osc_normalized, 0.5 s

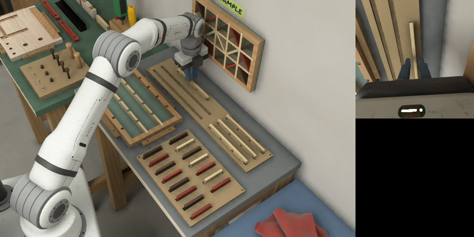R 614 412 38, 4 1 -100, 96 27 4, 20. Camera 196 -602 1049, 23 62 -75, 94 -34 0

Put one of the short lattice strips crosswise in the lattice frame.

[0.001, 0.000, -0.103, -0.005, -0.012, 0.000, 0.63]
